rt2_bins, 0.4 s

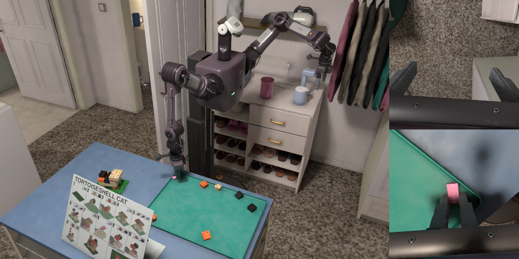R 58 -479 863, 0 0 -100, -79 62 0, 15. L 491 322 1168, 0 0 -100, 0 100 0, 110. Base. Camera 883 -1459 2036, -48 67 -57, 82 57 -3

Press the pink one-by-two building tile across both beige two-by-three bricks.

0 110 110 155 127 128 152 254 128 128 128 128 128 128 0 128 128 128
